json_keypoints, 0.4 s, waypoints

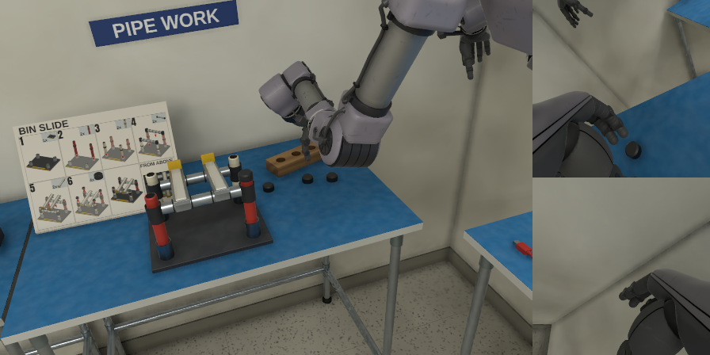R 606 -246 1099, -6 -20 -98, 86 -50 4, 96, tips 15 -12 123, 26 105 124, 5 106 125, -16 106 122, -40 102 103. L 479 272 981, -1 0 -100, -35 94 0, 49, tips 15 -15 125, 23 -78 126, 5 -79 126, -11 -40 66, -27 -38 59. Base. Camera -523 570 1558, 84 -12 -53, -20 -98 -9
{"right": {"points": [613.7, -222.7, 1216.1, 556.1, -216.8, 1096.1, 656.1, -275.3, 1101.3], "thumb": [15.0, -12.1, 123.1], "index": [25.9, 105.4, 124.4], "middle": [5.0, 106.3, 125.3], "ring": [-16.1, 106.2, 121.7], "little": [-39.7, 102.0, 103.2]}, "left": {"points": [479.4, 272.5, 1100.7, 466.6, 304.4, 980.6, 490.6, 239.7, 980.7], "thumb": [14.8, -14.6, 124.5], "index": [23.3, -78.3, 125.6], "middle": [5.0, -78.8, 125.5], "ring": [-11.3, -40.0, 65.9], "little": [-27.0, -37.5, 59.3]}, "base": [0.0, 0.0, 0.000]}

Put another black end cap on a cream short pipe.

{"right": {"points": [613.9, -222.7, 1216.0, 556.2, -216.7, 1096.0, 656.2, -275.2, 1101.0]}, "left": {"points": [522.6, 218.4, 1039.7, 505.9, 248.3, 919.6, 539.9, 188.1, 919.8], "thumb": [14.9, -14.6, 124.5], "index": [23.1, -78.5, 125.6], "middle": [5.0, -78.4, 125.5], "ring": [-11.5, -40.5, 65.7], "little": [-27.4, -37.9, 59.7]}, "base": [0.0, 0.2, 0.000]}
